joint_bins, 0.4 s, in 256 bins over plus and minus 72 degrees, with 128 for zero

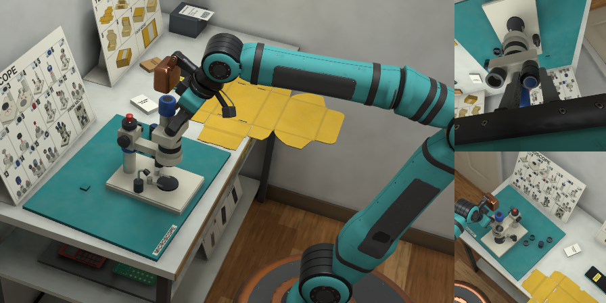R joints -1 -25 114 -6 66 15, 494 -13 268, 42 -9 -90, 21 98 0, 29. Camera 249 1182 1158, 8 -78 -62, -98 -18 10

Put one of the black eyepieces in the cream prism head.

128 128 129 128 127 128 1
